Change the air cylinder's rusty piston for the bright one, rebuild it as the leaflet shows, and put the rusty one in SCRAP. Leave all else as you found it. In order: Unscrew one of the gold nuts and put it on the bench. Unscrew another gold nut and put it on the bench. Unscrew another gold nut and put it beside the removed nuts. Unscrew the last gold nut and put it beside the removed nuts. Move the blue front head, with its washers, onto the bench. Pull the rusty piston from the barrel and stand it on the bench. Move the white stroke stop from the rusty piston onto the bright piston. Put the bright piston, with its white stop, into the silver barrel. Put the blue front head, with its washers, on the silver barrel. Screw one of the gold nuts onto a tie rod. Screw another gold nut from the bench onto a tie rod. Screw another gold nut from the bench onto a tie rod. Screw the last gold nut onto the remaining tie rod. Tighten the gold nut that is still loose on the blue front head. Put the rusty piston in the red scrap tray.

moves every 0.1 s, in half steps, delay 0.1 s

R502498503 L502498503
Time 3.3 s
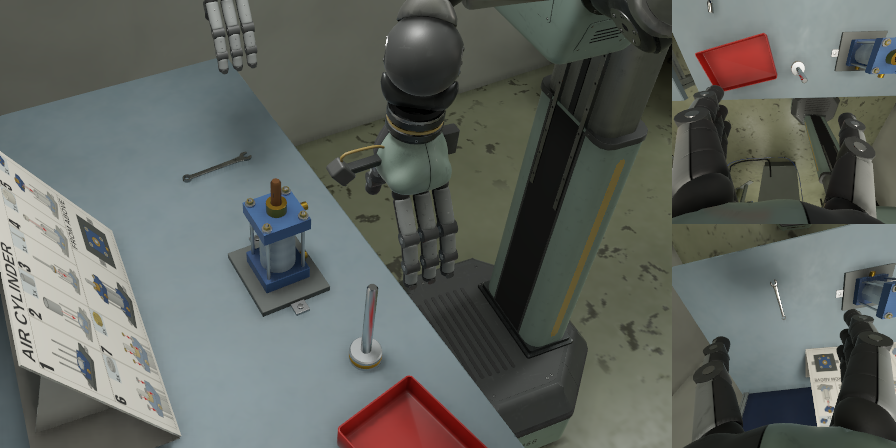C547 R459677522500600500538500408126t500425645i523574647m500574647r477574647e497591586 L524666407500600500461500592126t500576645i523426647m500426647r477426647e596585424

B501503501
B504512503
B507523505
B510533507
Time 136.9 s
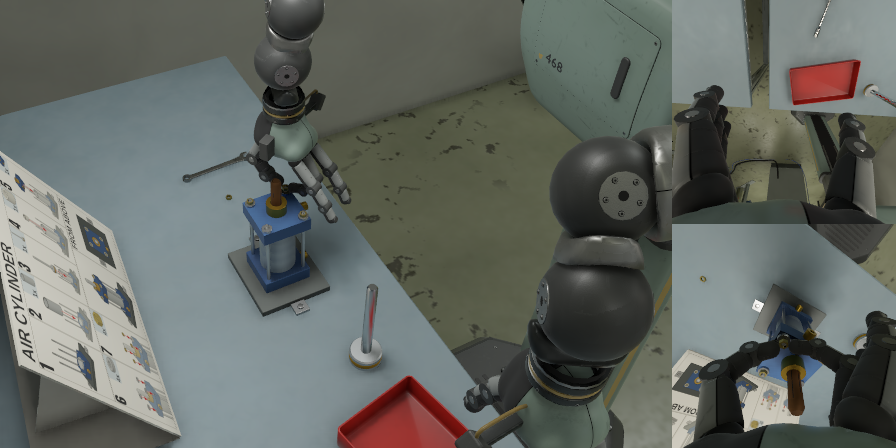C547 R486711470500600500588500452008t500486629i523595635m500513631r477595635e491613539 L548666333500600501452500588126t500576645i523426647m500426647r477426647e618585358

Rt500499500m500499499
Rt500501498i500499500m500496496r500499500
Rt500502498i500496503m500494496r500495504
Rt500503498i500494505r500494505
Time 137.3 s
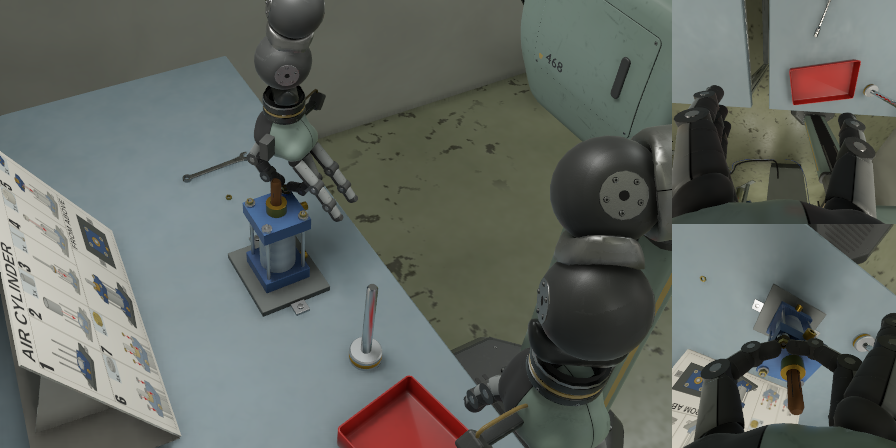C547 R486711470500600500588500452004t500488629i523601630m500510630r477601630e491613539 L548666333500600501452500588126t500576645i523426647m500426647r477426647e618585358

hold
R500498502500494500500t500504498i500494505m500494497r500494504
R500496502500460500500t500505497i500494505m500493496r500493505
R502496502498426500500i500493505m500492496r500493504e505486497
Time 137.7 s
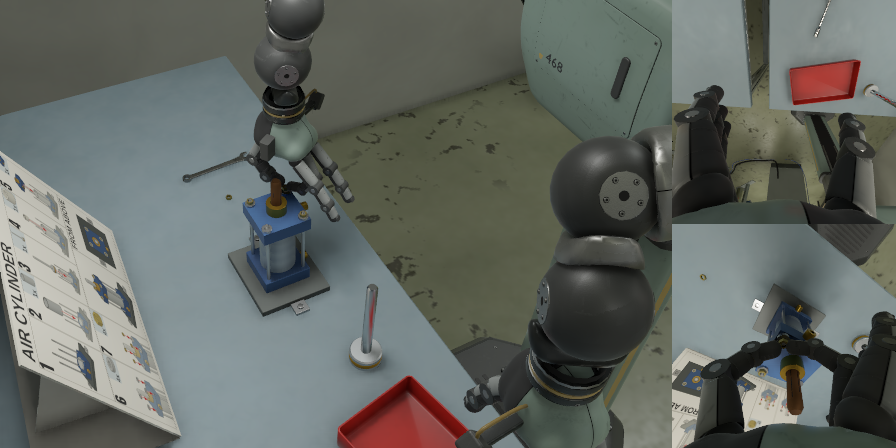C547 R486711470500600500591500458004t500488629i523595635m500510631r477594636e491613539 L548666333500600501452500588126t500576645i523426647m500426647r477426647e618585358

R502498502498410502500t500506497i500494504m500491495r500493504
R502498502500406502500r500493504
R502496502500406500500i500495503m500490495r500495503
R502496502500412500500i500495503r500495503e504486489
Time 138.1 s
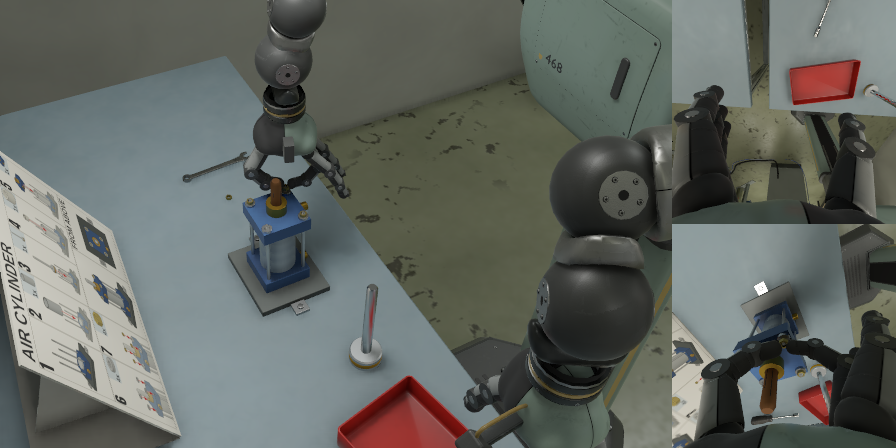C547 R486711470500600500597500525004t500488629i523589640m500510631r477586641e492610538 L548666333500600500452500588126t500576645i523426647m500426647r477426647e618585358

R502496502500446500500i500495503r500495503
R502494502t500506496r500495503
R502490500498498500500
R502486502
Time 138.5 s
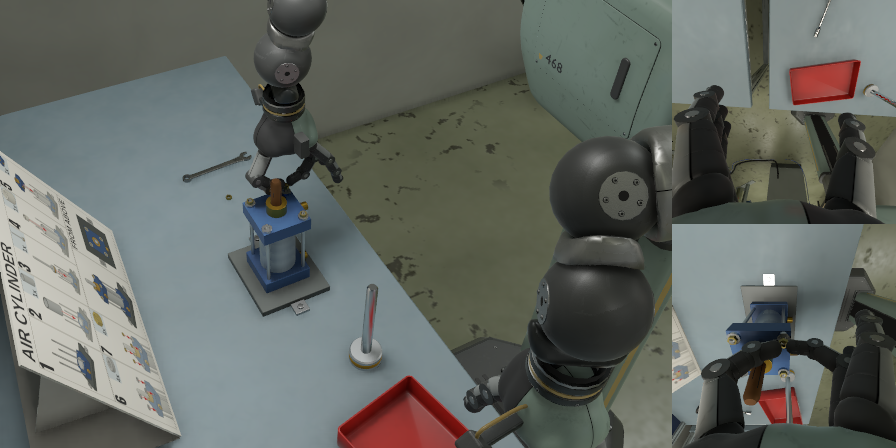C547 R486710470500600500584500555004t500488629i523584643m500510631r477580644e493608537 L548666333500600501452500588126t500576645i523426647m500426647r477426647e618585358

R502484502
R502482502
hold
R502496502
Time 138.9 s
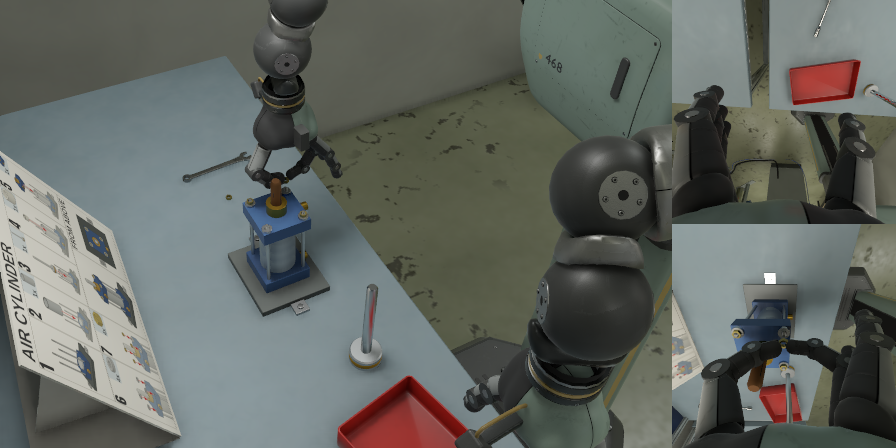C547 R486706470500600500584500555004t500488629i523583643m500510631r477579645e493606539 L548666333500600501452500588126t500576645i523426647m500426647r477426647e618585358

hold
hold
R501488504
R499482506
R494492509
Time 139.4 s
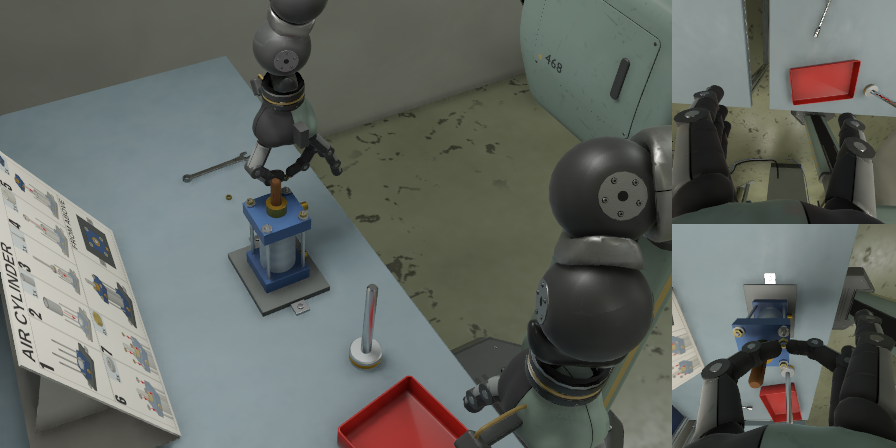C547 R486705470500600500584500555004t500488629i523583643m500510631r477579645e494606539 L548666333500600501452500588126t500576645i523426647m500426647r477426647e618585358

R489510516502502498500
R481524525503502496500
R473534533503502496500
R467544542503502496500
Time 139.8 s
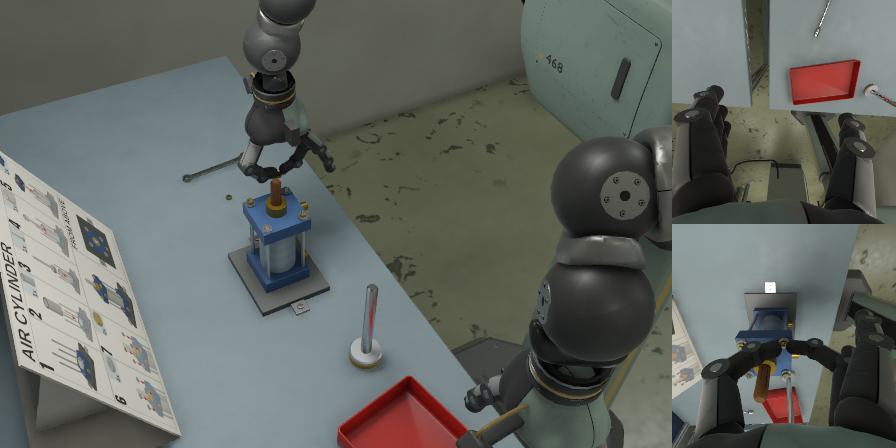C547 R482708474502600501584498554004t500488629i523583643m500510631r477579645e493607541 L548666333500600501452500588126t500576645i523426647m500426647r477426647e618585358

R461552549503502495500e493524513
R456556554503504495500e491538514
R455558558503504495500e488554518
R455562558504504493500
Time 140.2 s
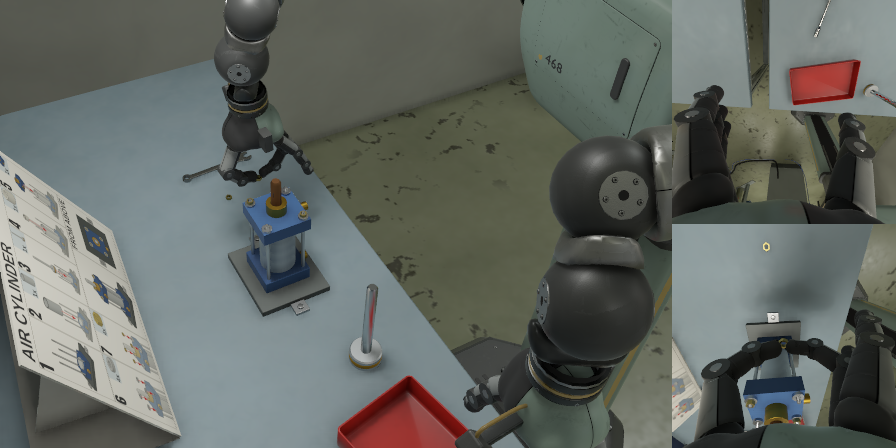C547 R473720485507600504585492552004t500488629i523583643m500510631r477579645e492614544 L548666333500600501452500588126t500576645i523426647m500426647r477426647e618585358

R456562554505504495500e489546502
R464564546505502495500e488556498
R472564535503502495500e489552492
R483564523503504496500e491544484
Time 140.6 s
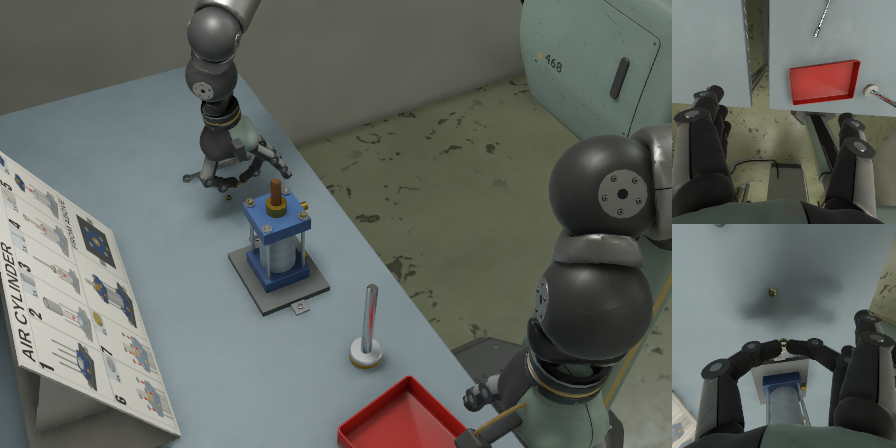C547 R464734496513599507586486550004t500488629i523583643m500510631r477579645e489625547 L548666333500600500452500588126t500576645i523426647m500426647r477426647e618585358

R489560512503502496500e491552482
R497550505
R502536502
R502518502
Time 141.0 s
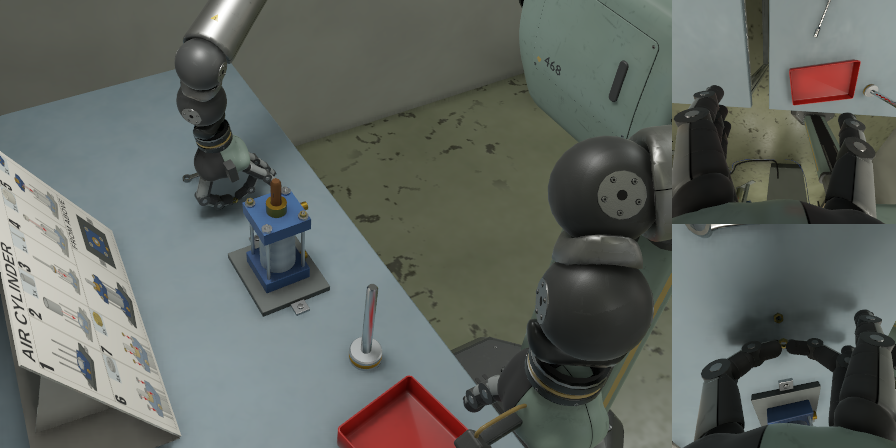C547 R462747498515598508586483548004t500488629i523583643m500510631r477579645e488635544 L547666333500600500452500588126t500576645i523426647m500426647r477426647e618586358

R502504502500502500500
hold
hold
R502498500
hold
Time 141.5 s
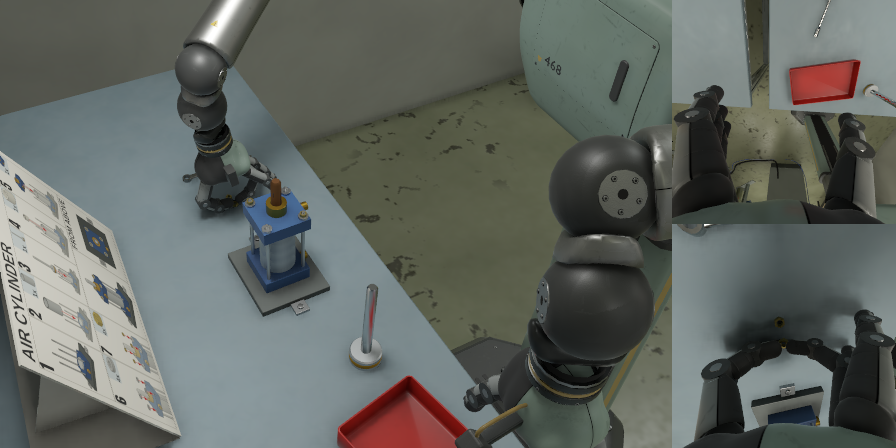C547 R462748499515598508586483548004t500488629i523583643m500510631r477579645e488637543 L548666333500600500452500588126t500576645i523426647m500426647r477426647e618585358

R502496500
R502496498
hold
Rt500506495i500499500m500491495r500499500
hold
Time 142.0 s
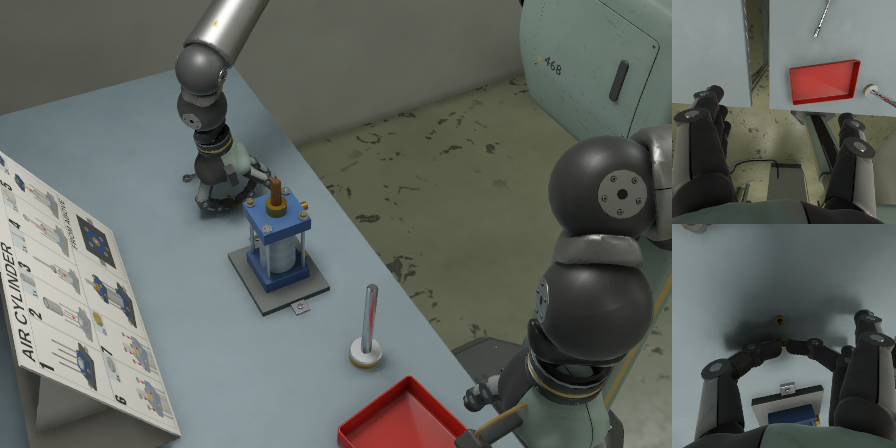C547 R462748498515598508586483548004t500488629i523583643m500510631r477579645e488637543 L548666333500600500452500588126t500576645i523426647m500426647r477426647e618585358

Ri500498501
R502500502i500497501
R502502502
R502504502
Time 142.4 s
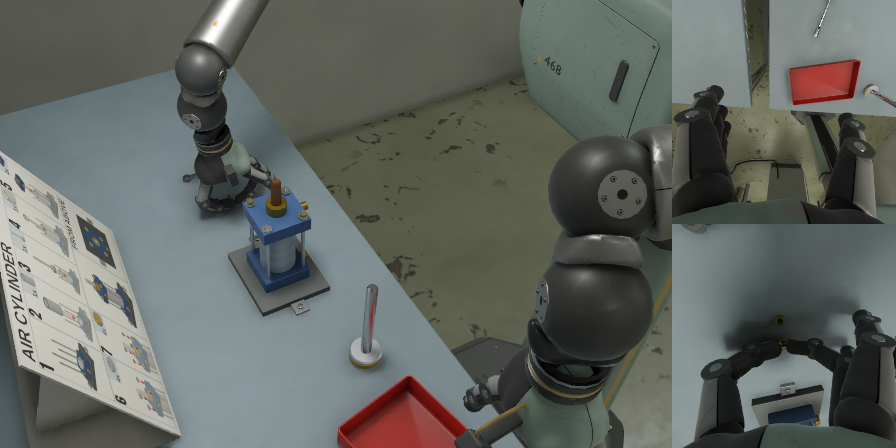C547 R462748498515598508586483548004t500488629i523581644m500510631r477578645e488637543 L548666333500600500452500588126t500576645i523426647m500426647r477426647e618585358

R502506500t500506496i500498501
R504506501
R504506501
R502498500
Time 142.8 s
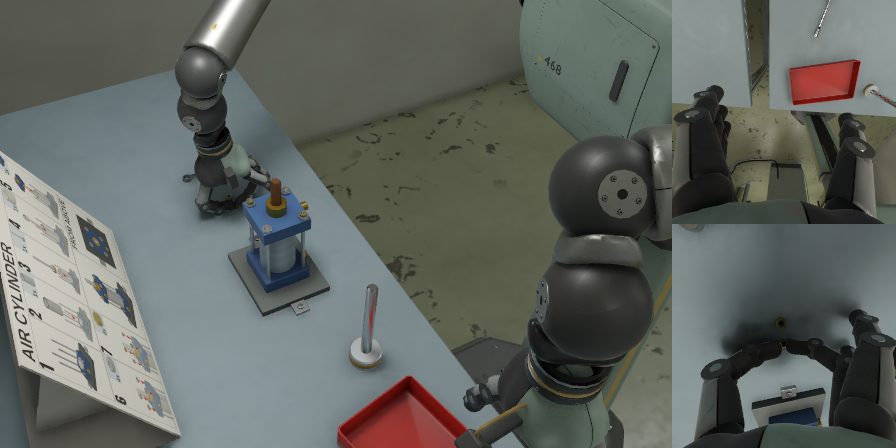C547 R462750498515598508586483548004t500488629i523578645m500510631r477578645e488637543 L548666333500600500452500588126t500576645i523426647m500426647r477426647e618585358

hold
R502498502
hold
hold
hold
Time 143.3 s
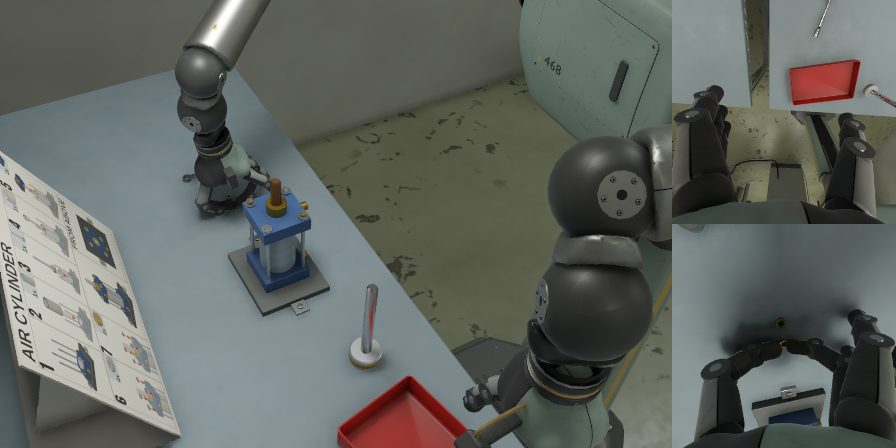C547 R462750498515598508586483548004t500489628i523577645m500510631r477578645e488637543 L548666333500600500452500588126t500576645i523426647m500426647r477426647e618585358

Rt500504498m500493497
Rt500501499m500498499
R502494500t500499500m500501500
R502480500
R502464500500500502500t500498500m500502500
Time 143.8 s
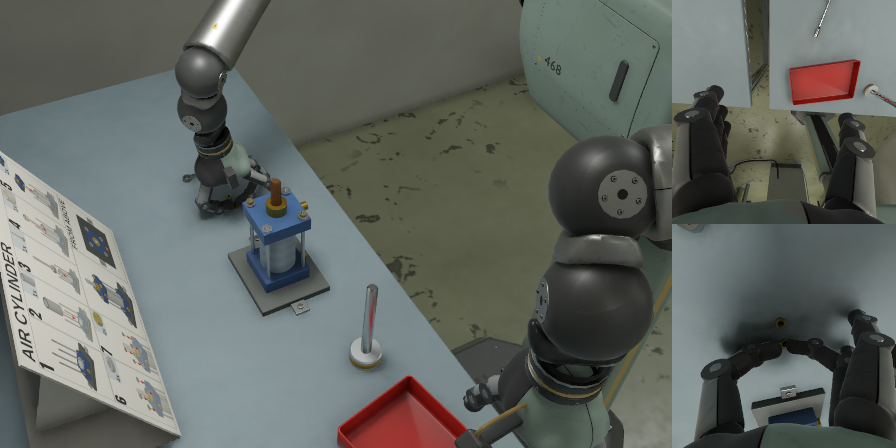C547 R462749498515598508586483548004t500488628i523577645m500510632r477578645e488637543 L548666333500600500452500588126t500576645i523426647m500426647r477426647e618585358

R502444502t500499500i500510495r500510495
R504428503498502502500i500514492m500501499r500514492
R502412500497502504500i500514492m500500499r500514492
R502400502499502504500i500513491r500513492
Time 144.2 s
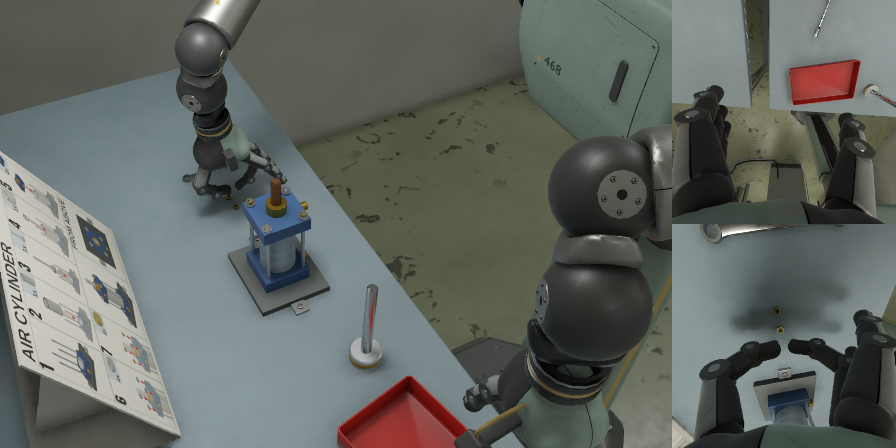C547 R462738498514599507587484547007t500487628i523585642m500512631r477585641e489631547 L548666333500600501452500588126t500576645i523426647m500426647r477426647e618585358

R502394500499502504500t500500501i500512492r500510493e515440517
R502396500497502504500i500509493r500508494e516434509
R504402499497500504500r500504496e517438506
R507412495499500504500e519438498
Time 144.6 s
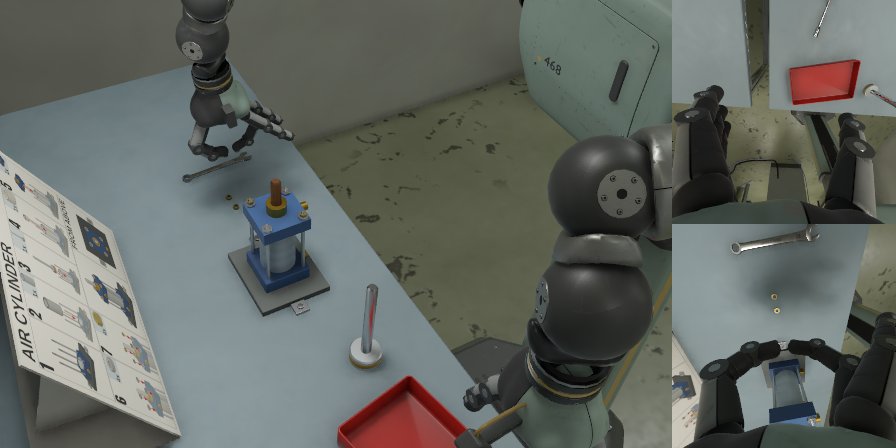C547 R462715498511599505588488546007t500487629i523600632m500512631r477598633e492619553 L548666333500600501452500588126t500576645i523426647m500426647r477426647e618585358

R515424487500502502500r500504497e516448491
R521436476500502502500i500501499r500502498e513452484
R530452465500502502500r500504497e511458478
R538464455500502502500e506470473
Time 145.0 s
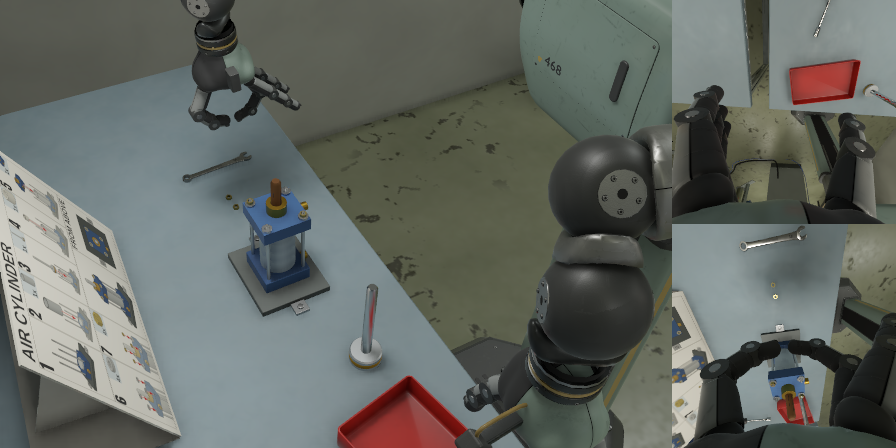C547 R465699495508600504589491546007t500487629i523602630m500512631r477601631e497607553 L548666333500600500452500588126t500576645i523426647m500426647r477426647e618585358

R547478442497500504500r500501499e499484467
R552488433497500504500e495490462
R560494425497502504500r500501499e494492452
R564498419497502504500r500502498e493492443
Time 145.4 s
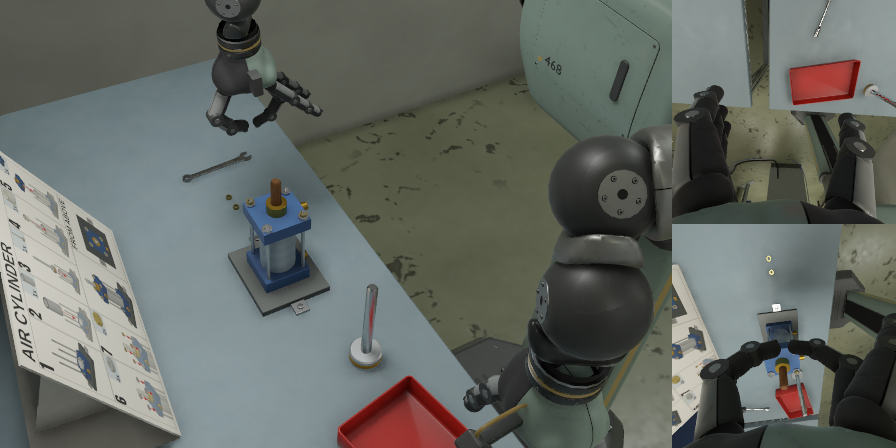C547 R474693483505600503589494545007t500487629i523602629m500512631r477601631e497602547 L548666333500600500452500588126t500576645i523426647m500426647r477426647e618585358

R563500421497502504500
R558502428497502504500
R548506445r500503497
R537516457498500502500
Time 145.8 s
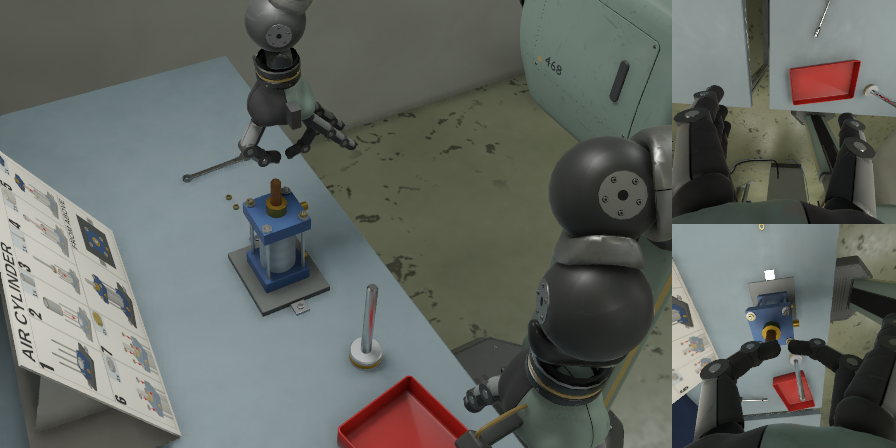C547 R487693465502600501590498543007t500487629i523602629m500512631r477600631e496600535 L548666333500600500452500588126t500576645i523426647m500426647r477426647e618585358

R527528469
R518540481498502502500
R510546492
R504542499498500502500
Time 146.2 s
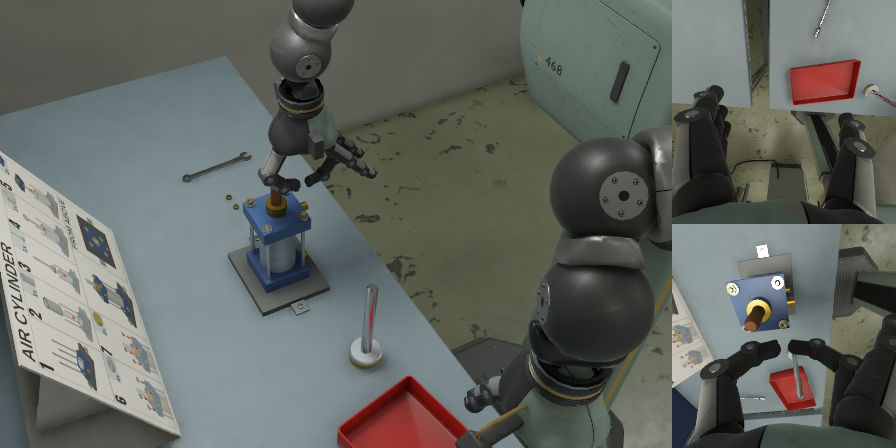C547 R493700457501600501590499543007t500487629i523602629m500512631r477601631e494603527 L548666333500600501452500588126t500576645i523426647m500426647r477426647e618585358

R504524503
R502506502
hold
hold
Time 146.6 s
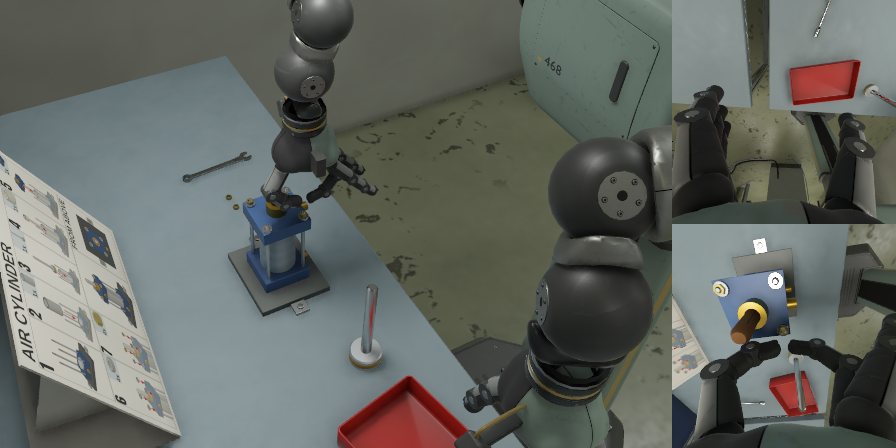C547 R493706457500600500590500543007t500487629i523602629m500512631r477601631e493607526 L548666333500600501452500588126t500576645i523426647m500426647r477426647e618585358

hold
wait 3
R501500504
hold
hold
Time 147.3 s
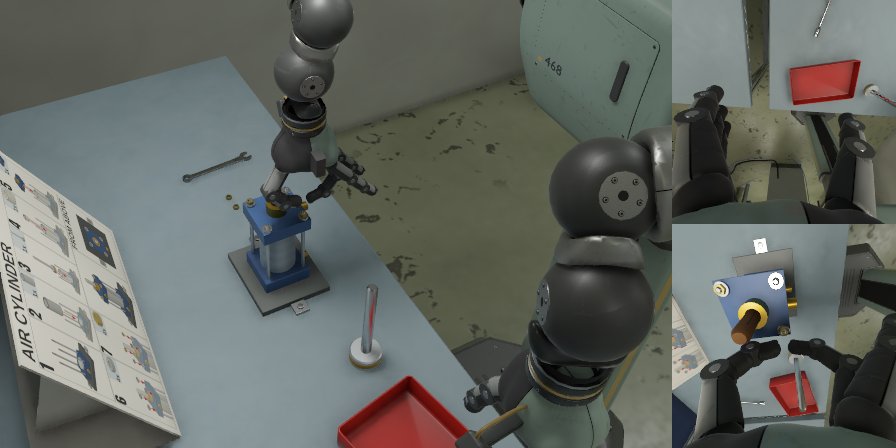C547 R493706457500600500590500543007t500487629i523602629m500512631r477601631e493607526 L548666333500600501452500588126t500576645i523426647m500426647r477426647e618585358

R501500504 Le493494496
R501510504500504500500
R501522504500508500500
R501528504500508500500
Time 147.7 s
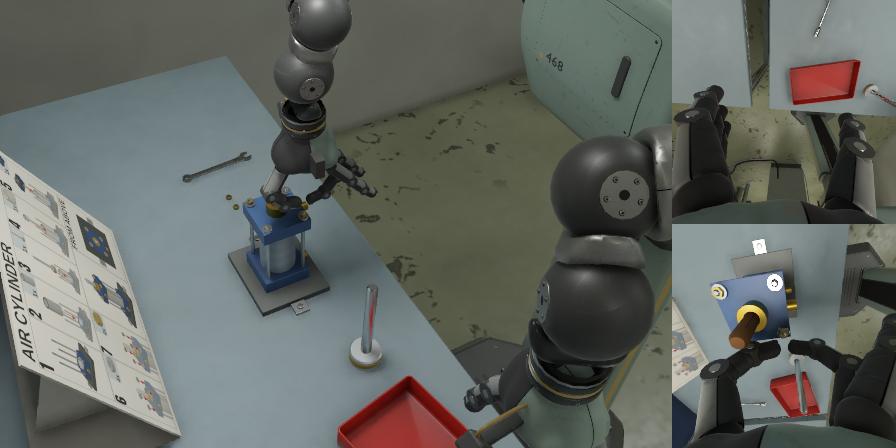C547 R493708457500600500591500541007t500487629i523602629m500512631r477601631e492607526 L548666333500600501452500587126t500576645i523426647m500426647r477426647e618584357

R499522504500506500500
R501510504500504500500
hold
hold
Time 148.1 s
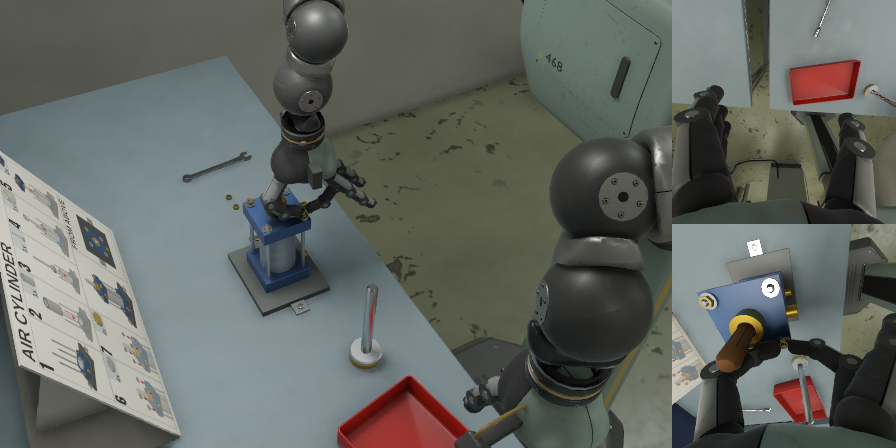C547 R493711457500600500593500537007t500487629i523602629m500512631r477601631e491610525 L548666333500600501452500588126t500576645i523426647m500426647r477426647e618585357

hold
Rm500498500r500502498
Rm500495500
Rm500495500
Rm500498500
Rt500503498i500499501m500496497r500502498
